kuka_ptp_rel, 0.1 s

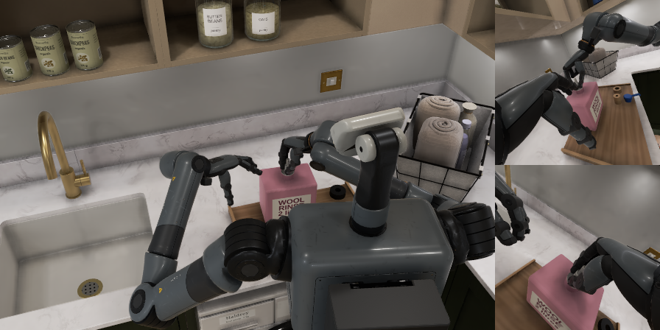R joints 46 22 -47 104 30 -72 49, 583 95 1117, 2 25 -97, 91 40 12, 9, tips 19 31 124, 24 54 124, 6 60 125, -14 43 56. L joints -2 47 14 128 93 -74 -12, 470 228 1149, 0 -45 -89, -69 65 -33, 96, tips 17 13 122, 29 -106 123, 6 -107 125, -18 -107 121. Torso joints 790. Camera -619 228 2108, 78 -1 -63, -4 -100 -3

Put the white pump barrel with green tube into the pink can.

R: PTP_REL {A1 -0.14, A2 0.52, A3 0.47, A4 0.10, A5 0.53, A6 0.15, A7 -0.54}
R: GRIP(13.7)
R: SET_thumb({thumb_x -0.5, thumb_y -0.9, thumb_z 0.0})
R: SET_index({index_x 0.0, index_y 1.3, index_z 0.1})
L: PTP_REL {A1 0.03, A2 0.01, A3 -0.05, A4 0.02, A5 -0.04, A6 0.02, A7 0.05}
